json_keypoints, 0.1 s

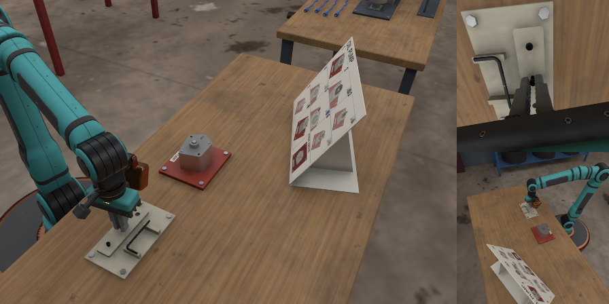R 488 -72 38, 0 0 -100, -96 -27 0, 9. Camera 1056 -419 815, -44 61 -66, 81 59 1
{"arm": {"points": [488.7, -72.1, 157.8, 502.1, -67.6, 37.8, 474.3, -75.5, 37.9]}}

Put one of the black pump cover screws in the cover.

{"arm": {"points": [484.5, -42.6, 187.8, 493.2, -38.2, 67.8, 474.5, -45.9, 67.8]}}
